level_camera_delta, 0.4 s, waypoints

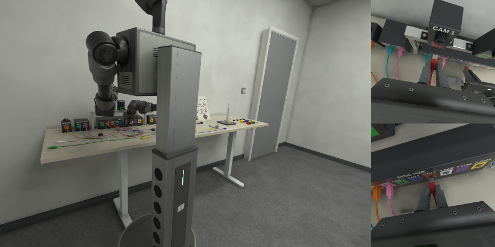R -473 378 1476, -36 77 52, 82 0 58, 15. L -609 251 1356, -32 83 46, 82 0 57, 15. Base. Camera 429, 1 23 97, 100 -6 0

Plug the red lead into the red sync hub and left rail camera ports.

R490500514500500500485 L479499529496499496485 B500500500
